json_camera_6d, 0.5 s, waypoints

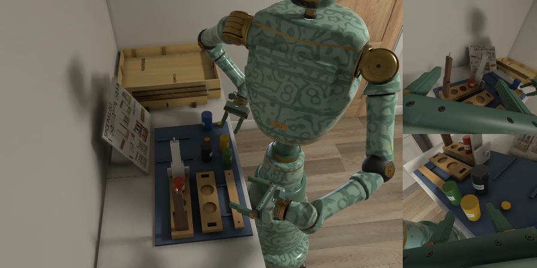R 128 -26 1642, -40 92 -6, -85 -34 39, 64. L 132 185 1121, -83 -28 48, 55 -59 59, 110. Base. Camera 1250, -3 -71 -70
{"right": {"position": [0.128, -0.026, 1.642], "rotation": [-0.337, -0.212, -0.918, -0.853, -0.343, 0.392], "gripper": 0.064}, "left": {"position": [0.132, 0.185, 1.121], "rotation": [-0.122, -0.753, -0.646, 0.547, -0.594, 0.589], "gripper": 0.110}, "base": [0.000, 0.000, 0.000]}

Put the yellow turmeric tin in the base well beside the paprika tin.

{"right": {"position": [0.105, 0.050, 1.656], "rotation": [-0.337, -0.209, -0.918, -0.853, -0.344, 0.392], "gripper": 0.064}, "left": {"position": [0.132, 0.185, 1.121], "rotation": [-0.122, -0.753, -0.646, 0.547, -0.594, 0.589], "gripper": 0.110}, "base": [0.000, 0.000, 0.000]}
